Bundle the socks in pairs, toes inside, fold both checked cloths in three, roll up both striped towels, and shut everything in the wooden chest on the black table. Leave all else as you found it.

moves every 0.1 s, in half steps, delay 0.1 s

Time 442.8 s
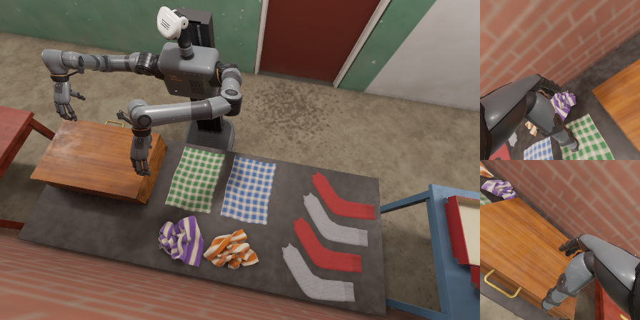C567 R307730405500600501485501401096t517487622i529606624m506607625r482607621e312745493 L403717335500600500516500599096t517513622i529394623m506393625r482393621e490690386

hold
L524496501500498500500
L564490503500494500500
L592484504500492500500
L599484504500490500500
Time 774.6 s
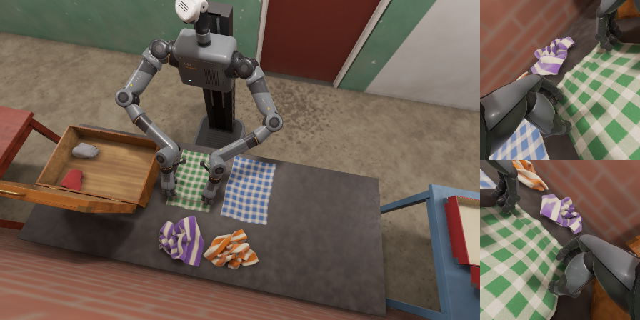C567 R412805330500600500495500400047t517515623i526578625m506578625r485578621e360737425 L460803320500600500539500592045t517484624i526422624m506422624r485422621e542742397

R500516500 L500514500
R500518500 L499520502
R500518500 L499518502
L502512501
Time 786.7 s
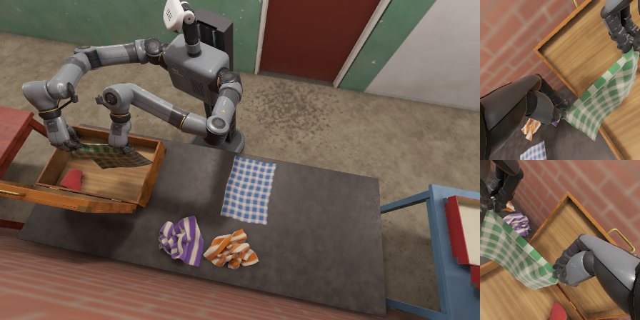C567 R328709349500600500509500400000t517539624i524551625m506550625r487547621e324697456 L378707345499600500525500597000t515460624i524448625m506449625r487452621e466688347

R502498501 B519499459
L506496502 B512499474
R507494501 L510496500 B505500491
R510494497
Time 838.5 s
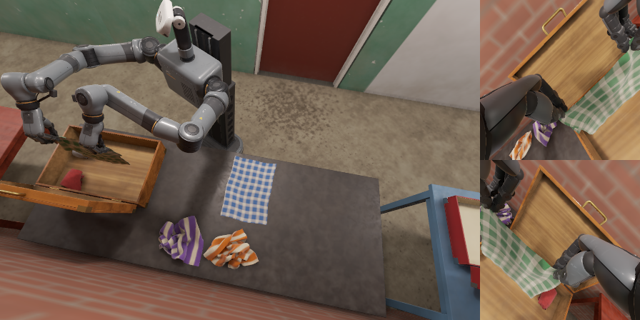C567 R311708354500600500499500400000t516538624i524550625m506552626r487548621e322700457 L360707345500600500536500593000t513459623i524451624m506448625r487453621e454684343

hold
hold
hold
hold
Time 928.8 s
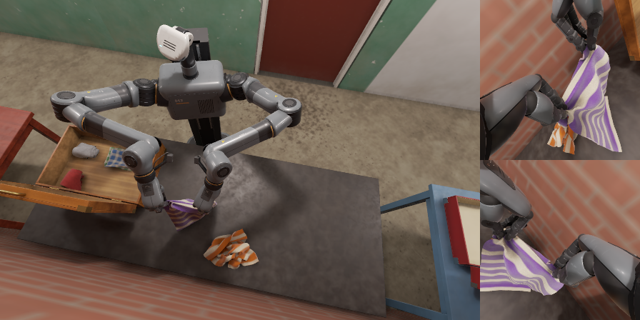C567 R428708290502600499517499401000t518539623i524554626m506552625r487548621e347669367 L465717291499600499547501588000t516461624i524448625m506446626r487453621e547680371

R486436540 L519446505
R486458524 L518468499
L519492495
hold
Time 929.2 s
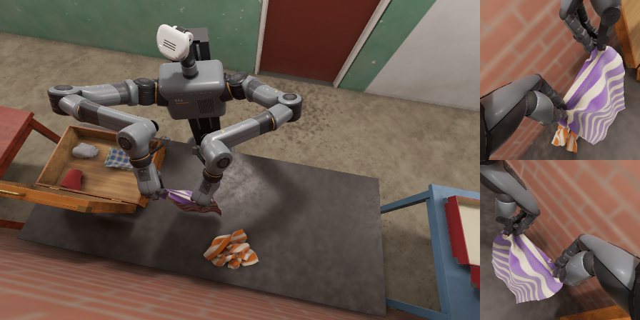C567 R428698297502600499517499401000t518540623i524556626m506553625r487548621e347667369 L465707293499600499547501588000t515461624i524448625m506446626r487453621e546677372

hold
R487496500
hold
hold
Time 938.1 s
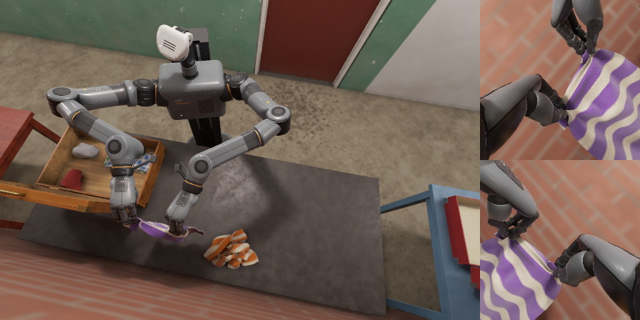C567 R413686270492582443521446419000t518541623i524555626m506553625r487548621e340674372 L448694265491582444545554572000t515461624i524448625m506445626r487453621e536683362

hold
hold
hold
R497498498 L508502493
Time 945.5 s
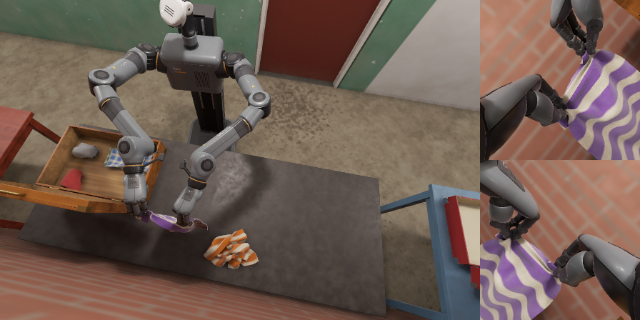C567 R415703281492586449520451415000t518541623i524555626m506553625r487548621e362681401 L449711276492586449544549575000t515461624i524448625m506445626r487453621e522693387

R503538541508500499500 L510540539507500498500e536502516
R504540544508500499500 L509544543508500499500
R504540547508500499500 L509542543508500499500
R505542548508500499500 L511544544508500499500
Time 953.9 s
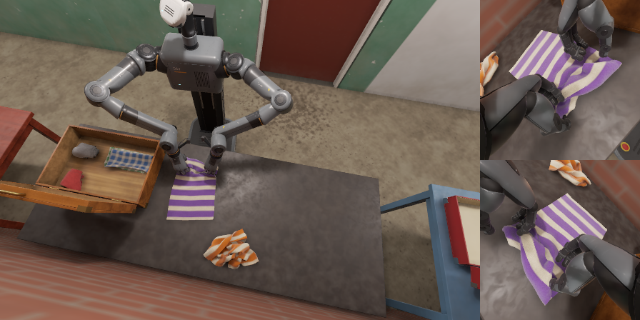C567 R426795361505595532515531406036t517521623i526573625m506573625r485573621e345702405 L463795363505595532543469585038t517480623i526427625m506424626r485427621e549708403

R493492525475500503500 L498490512475492503500m500503499
R494492531475498503500 L499492514475490503500
R494492531473498504500 L499492514473490502500
R492494529473500504500 L498492512473490502500
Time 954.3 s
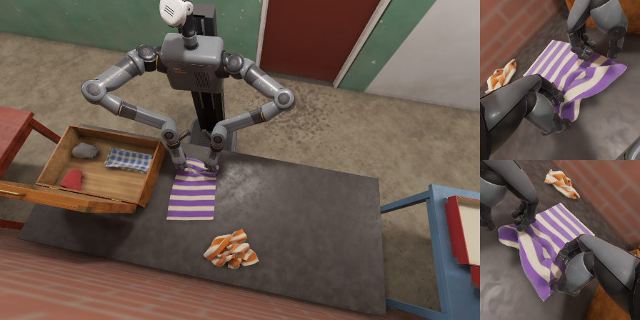C567 R424793366502599513516512402036t517521623i526573625m506573625r485573621e340705409 L463793365502599513537487592036t517480624i526427625m506427625r485427621e553711407

R492494529475500503500 L497494513473490502500
R492496529475498503500e484518513 L497494513475490503500
R493496528475498503500e490516510 L497494513475490503500
R495496516e496514505 L498496509483494502500
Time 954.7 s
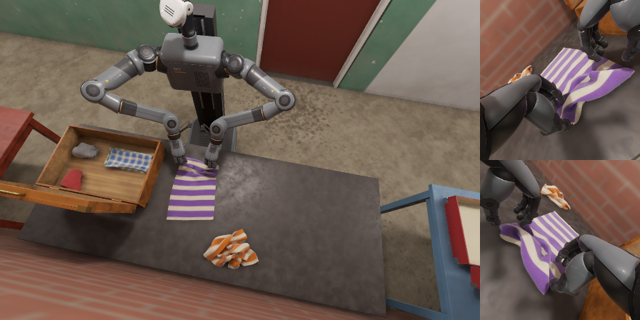C567 R422792372500600493516493402036t517521623i526573625m506573625r485573621e336709413 L462792367500600494529506595036t517480624i526427625m506427625r485427621e555717410

Re498508503
R500500500500500500500
hold
hold
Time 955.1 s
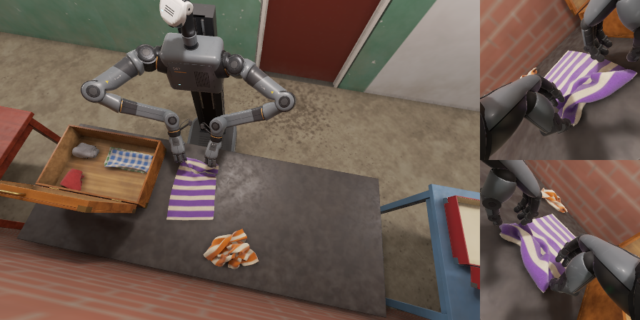C567 R422791372500600491516492402036t517521623i526573625m506573625r485573621e336710413 L462792367499600491529509595036t517480624i526427625m506427625r485427621e555718411

R503514505496500499500t500499500i500501500m500501500r500501500 L503510500496502502500t500502500i500498500m500498500r500498500
R507530508494498498500 L504522501492502504500
R508536509494498498500e505530497 L504530501492502504500
R508534509492498497500e508528496 L504530501491504505500
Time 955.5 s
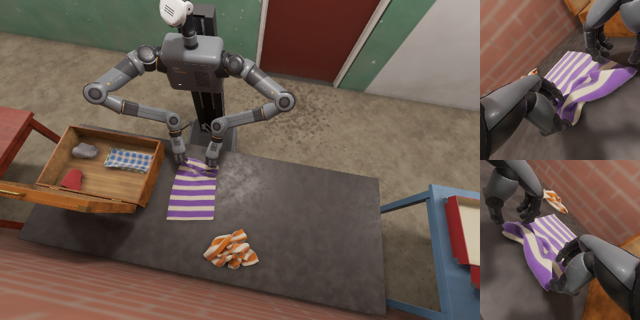C567 R423796374501599488517488402038t517520623i526574625m506574625r485574621e337714413 L462796367497599487530513595040t517481624i526425625m506425625r485425621e555721412

R508534509492498497500 L504528501491504505500
R507532511492500497500 L504526501492504504500
R503520505 L502516501495502503500
hold
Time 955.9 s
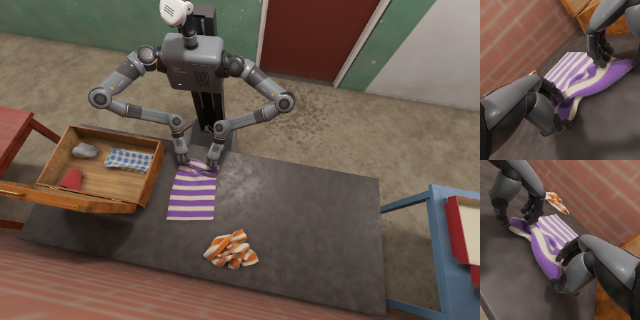C567 R425802375503599483517483403038t517520623i526574625m506574625r485574621e338720413 L463801367494598481531520593040t517482624i526425625m506425625r485425621e556724415

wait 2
L500500500
R502500501
hold
R501500498
hold
R500498500
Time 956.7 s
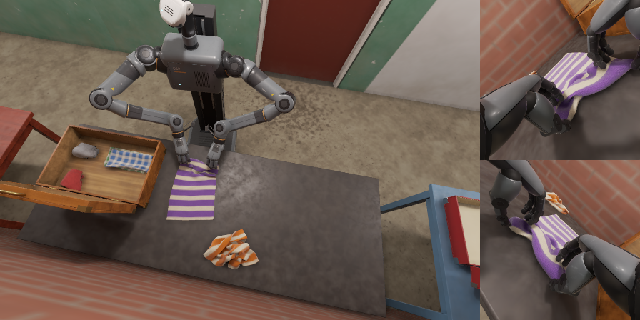C567 R425803375503599483517483403038t517520623i526574625m506574625r485574621e338721413 L463801367494598481531520593040t517482624i526425625m506425625r485425621e556724415

hold
R500500500
R500508500 L500506500e497498495
R500514500 L500514500
R500516500 L500518500
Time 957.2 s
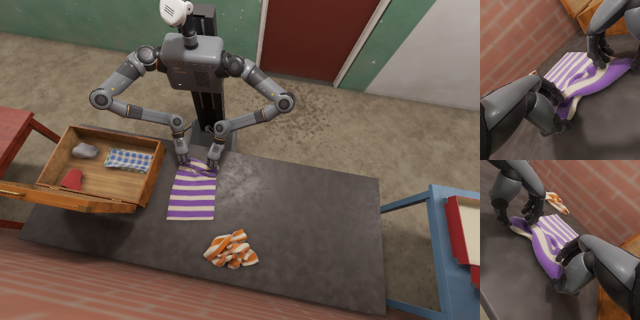C567 R425804375503599483517483403038t517520623i526574625m506574625r485574621e338722413 L463802367494598481531520593040t517482624i526425625m506425625r485425621e556724414

R500516500 L500518500
R500518500 L500516500
R500516500 L500516500
R502510501
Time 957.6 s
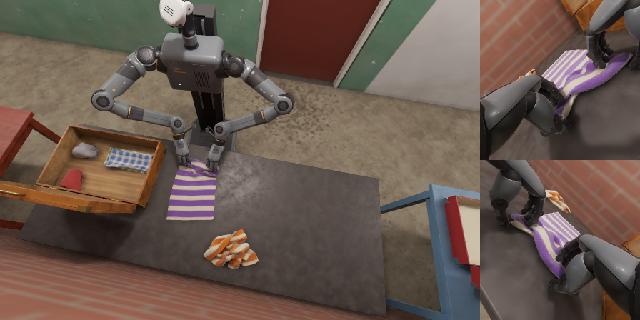C567 R425807375503599483517483403038t517520623i526574625m506574625r485574621e339724413 L463805367493598481531520593040t517482623i526425625m506425624r485425621e555727414

Ri500499500 L502508501
hold
Rt501499501m500499500
R498506499t501501501i500497500m500497500r500498500 Lt500498500i500504499m500503500r500502500
R500506497498500499500t501504501i500495500m500495500r500495500 L500506497499500502500t500496500i499506499m500505500r500505500
R499506494496500499500t501504500m500495500 L499506494496500502500
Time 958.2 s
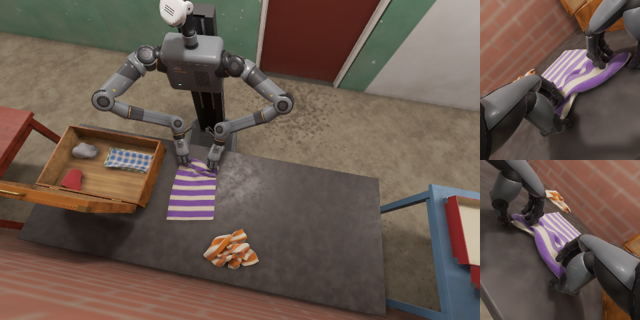C567 R425807375503598483518483403035t516521624i526572625m506572625r485572621e339724413 L463805367493598481531520593036t516480623i526428624m506427625r485427621e555727414

R499508492493500499500t501506500i500495500m500495500r500495500e504506498 L499508492493500502500t501496500i500504500m500505500r500505500
R500508490493500499500t501506500i500495500m500495500r500495500e507504495 L499508492493500502500t501496500i500503500m500505500r500505500
R499508492493500499500i500495500m500495500r500495500 L499508492493500502500i500503500m500505500
R499508492491500498500t500505500i500495500m500495500r500495500 L499508492490500503500i500504500m500505500r500505500
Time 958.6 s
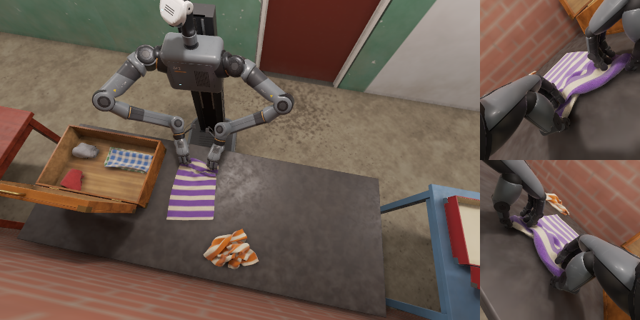C567 R426807374504598478518478404023t517526624i525566625m506565625r486566621e339724412 L462805366492597476531525592027t517476623i525433624m506433625r486433621e555728414

R499508492488502498500t500505500i500495500m500495500r500495500 L501508493489500504500t500497500m500505500r500505500
R499508492487502497500t500505500i500495500m500495500r500495500 L501508493486500504500t500497500i500503500m500505500
R499508492484500498500t500505500i499495500m500494500r500495500 L501510493483500505500i500504500m500505500r500505500
R497508490483500499500t500505500i499495500m500494500r500495500 L501510493483498505500t500497501m500505500r500505500
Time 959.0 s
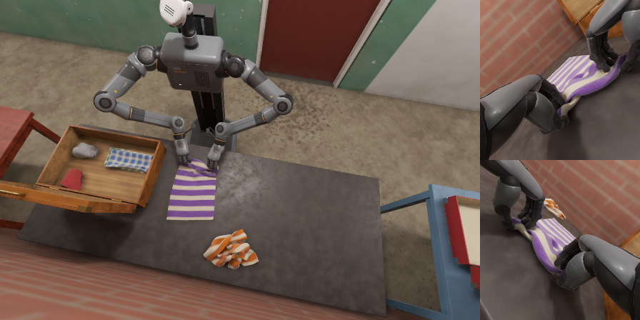C567 R426807373506595469517469407011t517533624i525561625m506560625r486560621e339727413 L462805365489594467531535589018t517472623i525437624m506438625r486438621e556731416

R498508493487500497500t500504500i499494500m500494500r500495500 L501510493483498505500i500504500m500505500
Rt500504500i499494500m500494499r500495500 L499510494485500506500t500498501i500504500m500505500r500505500
R498506496497502500500t500505500i499494500m500493499r500495500 L499510494489500504500t500497501m500506500r500505500
Rt500501500i499492499m500492499r500495500 L501510496496500502500t500497500i500504500m500506499r500505500
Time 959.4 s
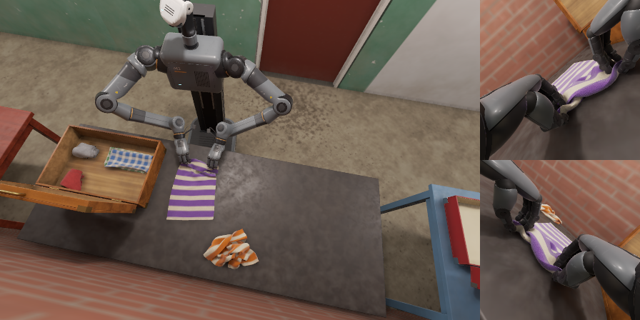C567 R426807372507593463517463409005t517535624i524556626m506556626r487554621e339729414 L462805364486589458529545585009t517468623i525441624m506443625r487444621e555734418

Ri499491498m500497498r500495500 Lt500496500i500504500m500507499r500505500e497500495
Rt502518494i499487495m500492496r500495500 Lt500497500i500505500m500507499r500505500
Rt504534485i498480491m500488493 Lt500501500i500505500m500502499r500505500
Rt506545476i498473486m500484492 Li499506500r500504500
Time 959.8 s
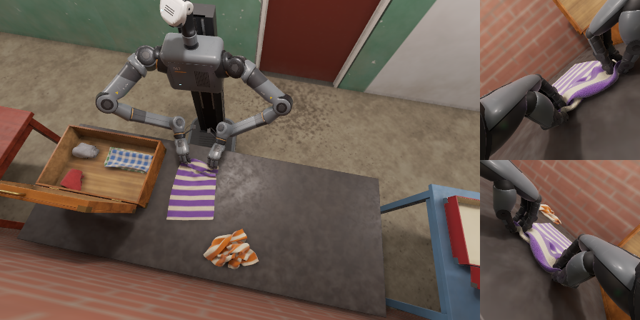C567 R426807372507593463516462409002t517535624i524554626m506554626r487548621e339730414 L461805364485589457529545584006t517467624i524444625m506445626r487450621e555733417

Ri498473486 Li499507499
Rm500485492 Li499508498
Lt502485496i499510496m500507497
Ri498472486m500484492 Lt504470488i499517492m500511495
Lt506459479i498524487m500515493
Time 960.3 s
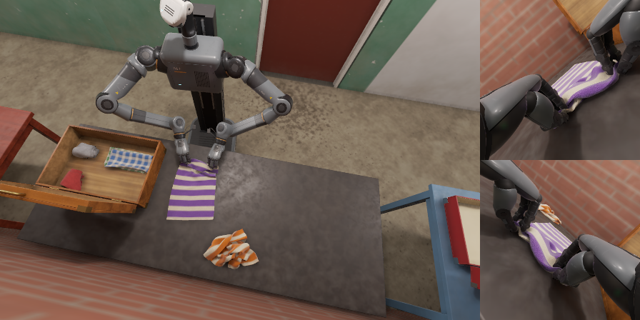C567 R426807372507593463516462409000t516537624i524554626m506554626r487548621e340730414 L461805364485589457529545584003t517467623i524448625m506445625r487452621e555734417

Lt506460479
R498504496503500500500t507543476m500484491 L502506494503500500500m500515493
R496492492516500500500 L503494492516500500500t506460479i498525487m500515492
R494480488528500500500e489452494 L506480489530498498500i498526487
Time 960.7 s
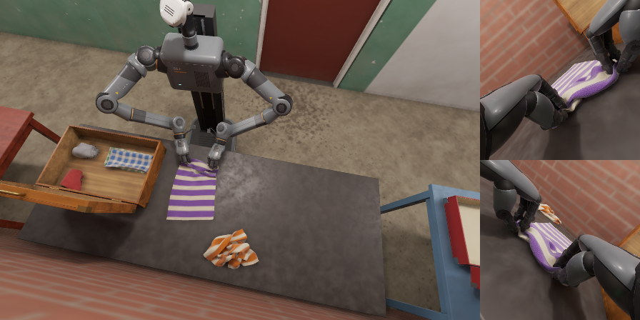C567 R426807372507593465516464408000t516537624i524554626m506554626r487548621e339728414 L462805364485590459529543585001t517465623i524448625m506446625r487452621e556732417

R494474485534498499500e491440493 L506474487535500497500t506460478m500516492
R497474482534498499500e495440491 L504474485537500499500t506460478
R496478479534500499500 L502476484537500499500t507459478i498526486
R497480475536500500500 L502478481537500499500m500516492
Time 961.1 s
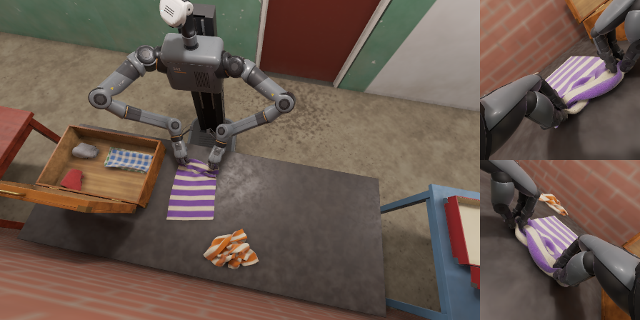C567 R425802369508599488516487402000t516537624i524553626m506553625r487548621e338716412 L463801362486598484529519594001t516465623i524449625m506446625r487452621e557721414

R495482471536498500500 L505482478537500499500
R496484469534498499500 L505486478537500499500
R495490468536500500500 L502490478537500499500
R498494468536500500500e539446470 L500492477537500499500
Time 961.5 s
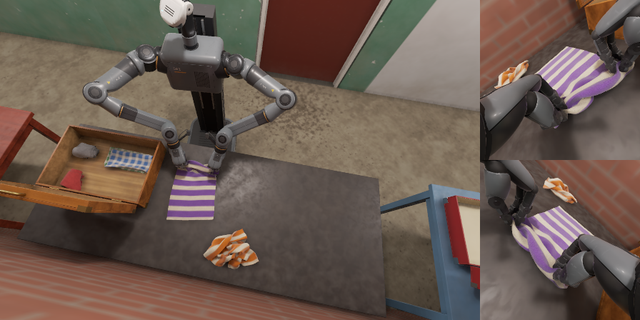C567 R424799364508599514517513402000t516537624i524553626m506553625r487548621e341705408 L463797358487599511529493595001t516466623i524450625m506447625r487452621e554711408

R499498466536500500500 L500496477538498497500
R499502469534500499500 L500502477538498497500t507457477
R498506470535500497500e522488485 L499506479537500499500e459474462
R498508473536500500500e545500472 L498508483535500497500i498525487
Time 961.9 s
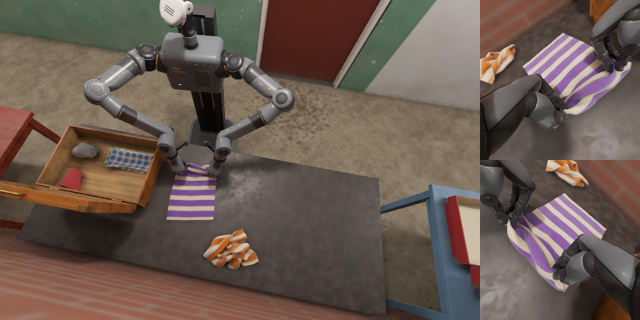C567 R424798357509592539517537409000t516537624i524552625m506553625r487548621e350699402 L464797354488592537529467590001t516466624i524450625m506447625r487452621e546705400

R500514477536500500500e550514469 L498512486535500497500
R503516480536500500500e543530475 L500516487537500499500
R500520487536500500500e536544480 L502520488540500498500
R499520492532500498500m500486493e536542480 L498520493537500499500m500515492
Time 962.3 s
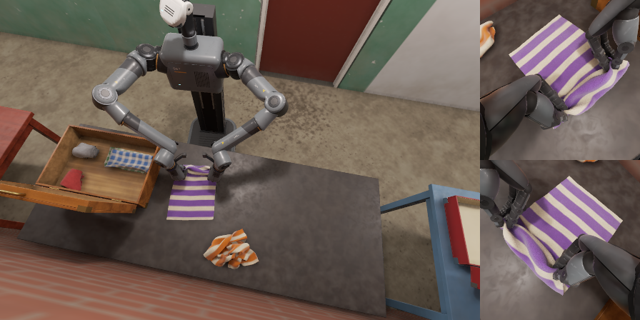C567 R424801353509579561517559421000t516537624i524552625m506552625r487548621e359704397 L464799352489579560529444578001t516467624i524451625m506448625r487452621e537707393

R500514497520500498500 L498512499521500499500
L499504502
R502498501502500501500
L500500503500500500500
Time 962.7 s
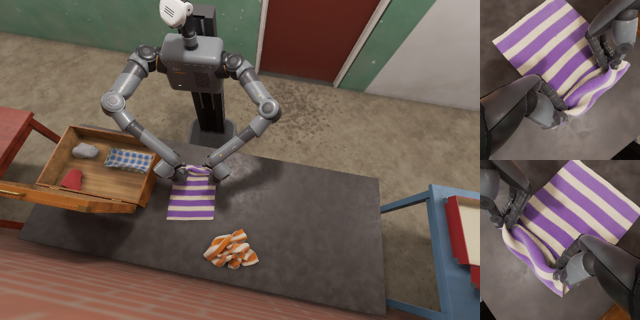C567 R423803352510570570517568429000t516537624i524551625m506552625r487548621e362708396 L463801352489570570528434570001t516467624i524451624m506448625r487452621e534709391

hold
hold
hold
L500498500
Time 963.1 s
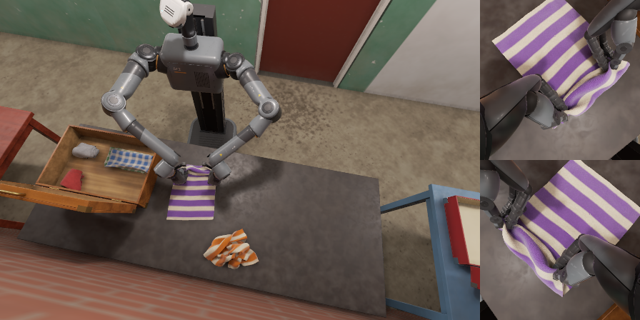C567 R424803352510570571517569429000t516537624i524551625m506552625r487548621e363708396 L463801352489570571528434570001t516467624i524451624m506448625r487452621e534710391

hold
R498500499t507540478i498476488m500488494r500502500 L500500497t507458478i498522488m500513493r500499500
R499500494t504522490i499493496m500501498r499509501 L499500494t504476490i500504498m500500498r499491501
R499500492t502494499i501515500m500513500r498520501 L499500492t502503499i502482502m500487500r498480501
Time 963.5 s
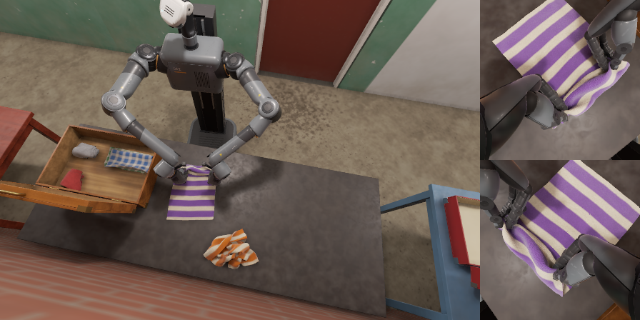C567 R423803352510570570517569429000t516537624i524551625m506552625r487548621e363708396 L463801351489570570528434570001t516467624i524451625m506448625r487452621e534710391

R500500490t501479500i502524500m500525501r497531501 L500500490t501518500i503472501m500474501r497472500
R499500489t501475500i502523499m500523500r498523500 L500500490t501522500i502475499m500476499r498477500
R499500489t500480500i502517499r499512499 L499500489i502482498m500482499r499488499
R499500489t500493499m500509499r499506499 L500502487t500507500i501489498m500487499r500495499
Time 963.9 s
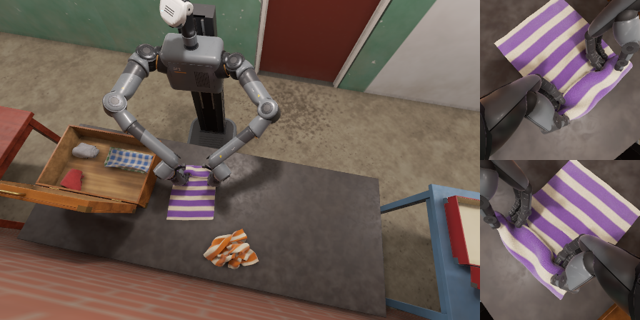C567 R423802350510570570517568429040t517518624i526574625m506574624r485575622e364709395 L463801349489570570528434570038t517482624i526427625m506428624r485424622e533710390

R500498487r500505499 L501500486t500501500i501492499m500489500
R501496483t500501500i500503500m500505500 L501496486
R501492483m500504501 L500494484m500492501
R500486487494498501500i500501501 L500490487497500498500
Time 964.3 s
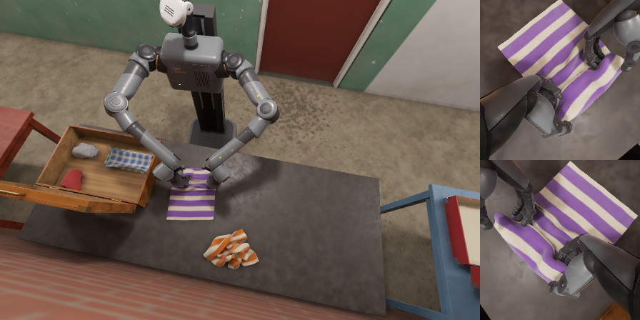C567 R423801347510570570517568429049t517515623i526579624m506580624r484579621e365709395 L463799347489570570529434570049t517485623i527419623m506420623r485421621e531710390

R499478494483494502500i500500501m500500501r500499500 L499480494483504492500i500500501m500496502
R500470500473490504500i500498500m500497500 L498470499473508486500i500501501m500499501
R500468503469488506500i500498500 L498466503470508486500i500504501m500504501e511456506
R501470506468490505500 L498472506469508488500i500504500m500506500e513456510
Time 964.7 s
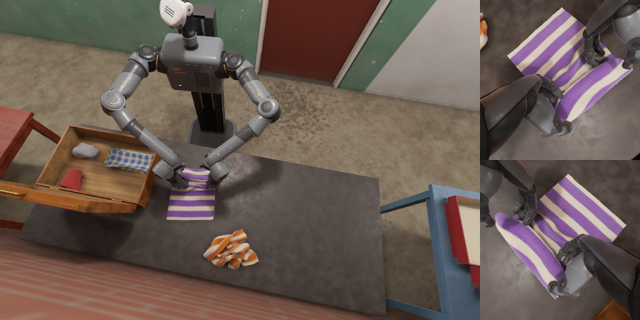C567 R423797345505580560520558421048t517515623i526579625m506580625r485579621e361701396 L463795345497580560527443577052t517485623i527418624m506415625r485421621e533703391

R500480516468496502500r500499500 L500482513467504494500i500503500m500506500
R499486524468500502500 L500488523467502499500
R500484528466500501500e469462524 L500486526466500501500
R502486530466500501500e469472524 L500488528466500501500
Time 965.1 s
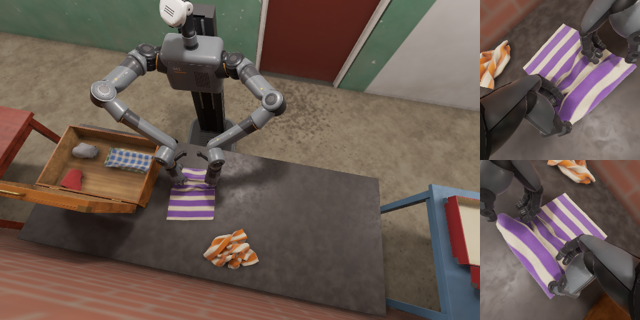C567 R423793348501592539521538410047t517515623i526578625m506579625r485578621e355692401 L463791347501592539527462589047t517485623i526422624m506422625r485421621e540698396

R500488528467500499500 L500490528468500502500
R502490527467500499500 L500494526469500501500
R500498526469500501500 L501500524469500501500
R500502526472500500500 L501504524472500500500
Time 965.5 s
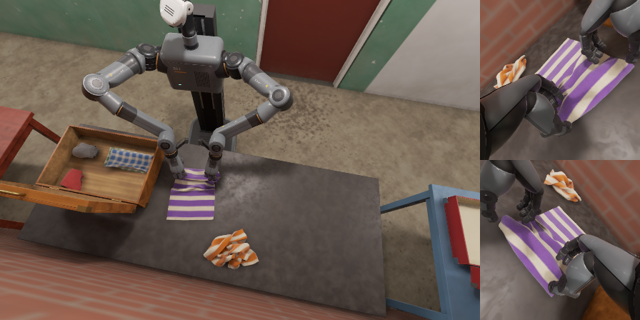C567 R423790354500599515521515403047t517515623i526578625m506578625r485578621e347693405 L463789352501599515527485595046t517485623i526422624m506422625r485421621e547701401

R500504526472500500500 L501504524473500502500
R499504524472500500500 L501504524473500502500
R500504526472500500500e485532509 L501506524472500500500
R499504520477502500500 L501504518476500501500
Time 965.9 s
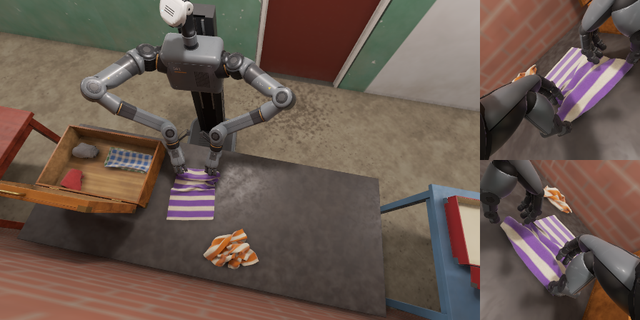C567 R423791359500600495522495403047t517515623i526578625m506578625r485578621e342701408 L463790357500600495527505596046t517485623i526422624m506422625r485421621e551707405

R500502510487502500500 L501504511487500500500
hold
hold
hold
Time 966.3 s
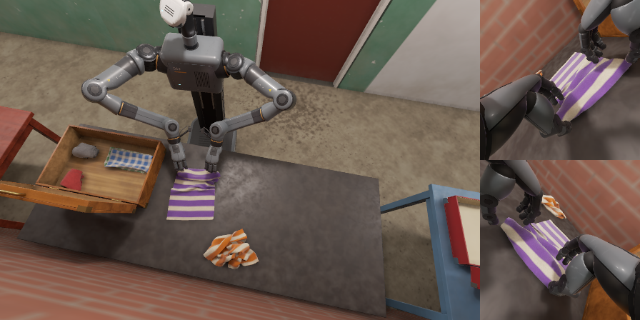C567 R424791361500599486521486403047t517515623i526578625m506578625r485578621e341703408 L463790359500599486527513595046t517485623i526422624m506422625r485421621e552709406

hold
R504512498497502498500t500501500i500498500m500498500r500499500 L504510495496502502500t500499500i500501500m500502499r500501500
R511526496492504497500t500503500m500499500r500498500 L509522489493504505500t500497500r500502500e505512507
R512532494492506497500t501511499i500494499m500497499 L511530486492504507500t501489499i500506500m500503499e503514505
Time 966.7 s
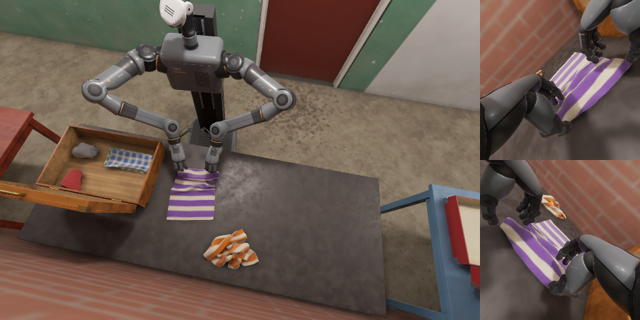C567 R424793360501599485520485403046t517515623i526577625m506578625r485578621e342706407 L464792358499599484528515595046t517485623i526422624m506423624r485422621e552710406

R512530494492506497500t500502500i500498500m500499500 L510528485491504505500t500498500i500501500m500500501
R512530494494506495500t500508499i500495499m500496499 L509530489491504505500t500491499i500506500m500503500r500501500
R511528496494506495500t499496501i500502501m500500501 L507526491492504507500t499504500i500499500m500500501
R507518498i500502500 L505516494
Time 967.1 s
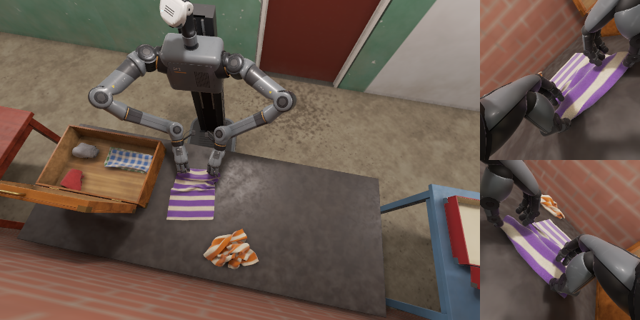C567 R427800359503598480515479403035t517522623i526573624m506575624r485576621e345714406 L466798355494597478529523593035t517477623i526426624m506425624r485423621e553714408

R503506500 L502506497t500506501
R500500500498500499500 Lm500499500
hold
hold
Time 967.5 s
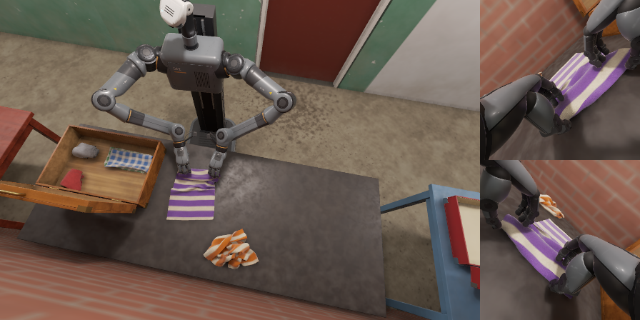C567 R428801359504597478514478404042t516518624i526576624m506576625r485576621e345715406 L466800354493597477530524592042t517483624i526425624m506424625r485424621e553715408

R500506500 L500506500
R500512500 L500512500
R500514500 L500514500
R500514500 L500514500
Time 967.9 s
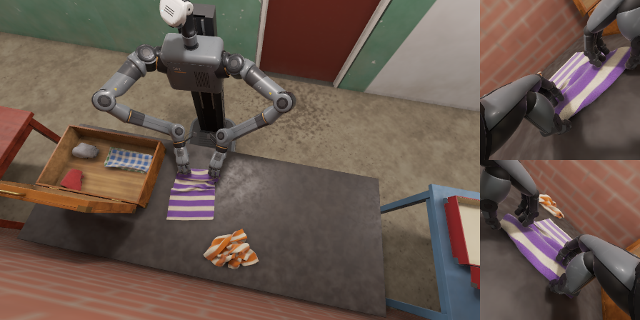C567 R428803359504597478514478404042t516518624i526576624m506576625r485576621e345716405 L466801354493597477530524592042t517483624i526424624m506424625r485424621e553716408

R500514500e505504497 L500514500
R500514500 L500514500
R500514500 L500514500
R502514501 L499514502
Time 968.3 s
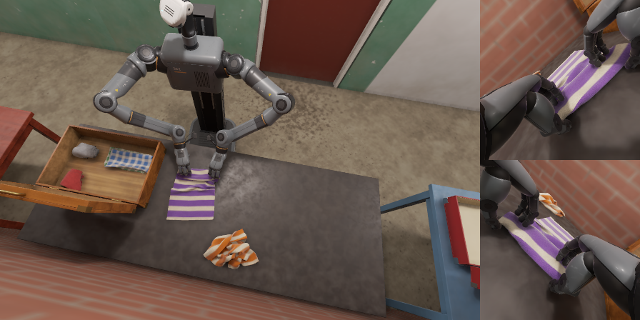C567 R427806359504597478514478404042t516518624i526576624m506576625r485576621e346718405 L466804354493597477530524592042t517483624i526424624m506424625r485424621e552718407

R500508500
hold
Rt501499500 L501508498
hold
Rt501503500i500498500m500496500r500498500 Lt501497500i500502500m500503500r500502500
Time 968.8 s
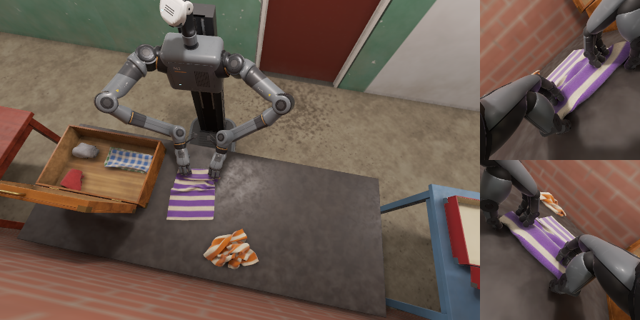C567 R428807359504597478514478404041t516519624i526576624m506576625r485576621e346718405 L466805354492597477530524592041t516482624i526424624m506424625r485424621e552719407

R500506497497500500500t501505500i500496500m500494499r500496500 L500508497497500500500t501495500i500504500m500505500r500505500
R501506493494500501500i500496500r500496500 L499508494493500502500m500505500
R499506492493500499500t501504500i500496500m500494500r500496500 L499508492492498504500t501495500i500504500m500505500r500505500
R499506492491502498500t500504500i500496500r500496500 L501508493490498503500t500496500i500504500m500505500r500505500
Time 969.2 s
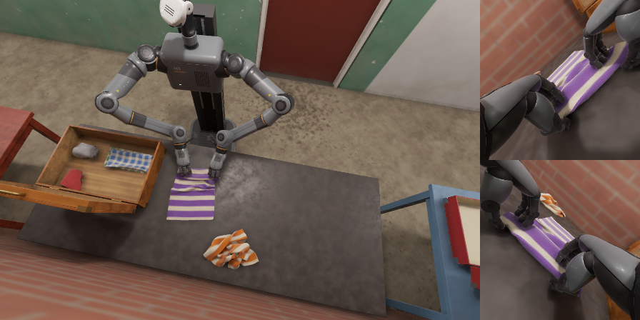C567 R428807358504597475515475404032t517523623i526571624m506570624r485572621e347719405 L465805353491596474529527592032t517478623i526428624m506429625r485429621e552720408

R499506492490502497500i500496500m500496500r500496500 L499508494490500503500t500496500i500504500m500505500
R501506493488500498500t500503500i500496500m500495500r500496500 L501508493489500504500i500504500m500505500r500505500
R499506492487500500500t500503500i500496500m500495500r500496500 L500508490486500504500t500497500i500504500m500506500r500505500
R499506492486500499500t500503500i500496500m500495500r500496500 L501508493485500503500t500497500i500504500m500506500e497514500
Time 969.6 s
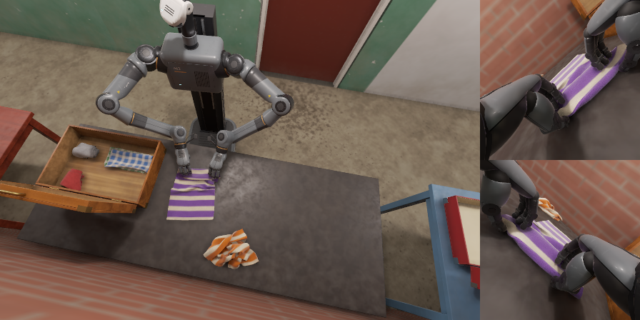C567 R428807357505594467514467407022t517527623i525567624m506564625r486567621e347722406 L465805352489593466529536589022t517473623i525433624m506435625r486434621e552723409

R501506493484500498500t500503500i500496500m500495500r500496500 L501508493483500505500i500504500m500506499r500505500
R499508494482500496500t500503500i500496500m500495500r500496500e507518501 L499508492485500506500t500498500i500504500m500506499r500505500
R499506494486502499500t500503500i500496500m500495500r500496500 L498508493t500498501i500504500m500505500
R499506492491502498500i500496500m500494500r500496500 L499506492i500504500m500504500r500505500
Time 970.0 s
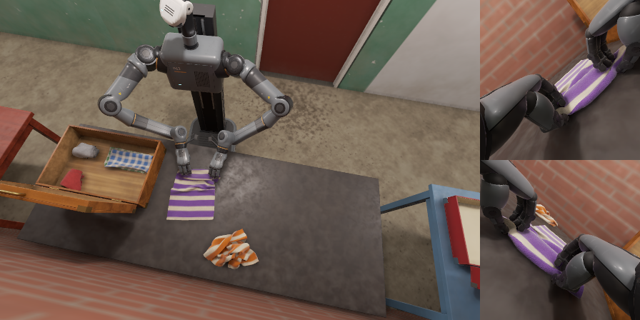C567 R428807356506590457513457411013t517531623i525562624m506559625r486563621e348725406 L465805351486590458528545585012t517469623i525438624m506442624r486440621e552725409

R499506492496500499500t500502500i500496500m500494499r500496500 Lt500498501i500504500m500505500r500505500
Rt500502500i500495500m500494499r500496500 Lt500497500i500504500m500505500r500505500
Rt500503500i500495500m500493499r500496500 Lt500495500i500505500m500505500r500505500
Ri500495500r500496500 Lt500495500i500505500m500506500r500505500
